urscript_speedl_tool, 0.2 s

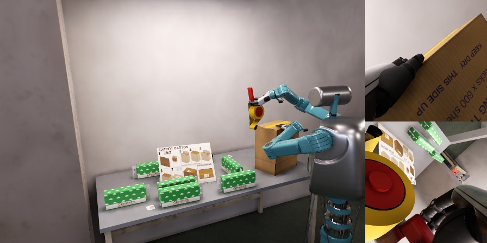R 490 249 1763, -56 8 83, -73 43 -53, 19, tips 13 28 124, 25 64 126, 6 59 125. L 747 537 1805, 2 87 48, 18 47 -86, 31, tips 55 -104 74, 27 -145 93, 5 -154 101. Base. Camera 1607, -1 21 98, 100 5 0

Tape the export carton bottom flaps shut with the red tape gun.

speedl(in_tool([-0.056, -0.143, -0.006, -0.06, 0.00, 0.70]), a=5) # right
rq_move(244) # right
set_thumb([0.000, 0.000, 0.000]) # right
set_index([0.000, 0.000, 0.000]) # right
set_middle([0.000, 0.000, 0.000]) # right
speedl(in_tool([0.000, 0.000, 0.000, 0.00, 0.00, 0.00]), a=5) # left
rq_move(213) # left
set_thumb([0.000, 0.000, 0.000]) # left
set_index([0.000, -0.007, -0.003]) # left
set_middle([0.000, 0.000, 0.000]) # left
set_base([0.000, 0.000, 0.00])
